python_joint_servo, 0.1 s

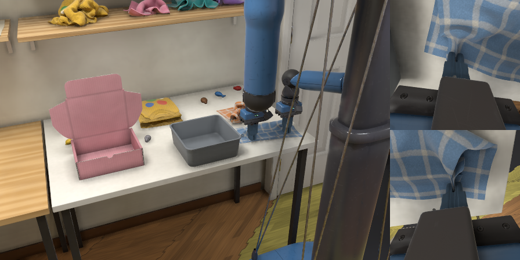R joints -25 -7 88 0 -81 25, 351 -87 806, 0 0 -100, 0 -100 0, 3. L joints -28 -4 83 0 -80 27, 365 67 801, 0 0 -100, 0 -100 0, 2. Torso joints 817. Base. Camera -831 763 1584, 82 -31 -48, -37 -93 -3
right.servo_j([-0.443, -0.126, 1.537, 0.000, -1.406, 0.443])
right.gripper.move(0.003)
left.servo_j([-0.481, -0.063, 1.457, 0.002, -1.391, 0.479])
left.gripper.move(0.002)
torso.move(0.817)
base.move(0.000, 0.000, 0.000)

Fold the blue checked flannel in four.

right.servo_j([-0.454, -0.121, 1.531, -0.004, -1.413, 0.455])
right.gripper.move(0.001)
left.servo_j([-0.474, -0.066, 1.460, -0.005, -1.396, 0.473])
left.gripper.move(0.000)
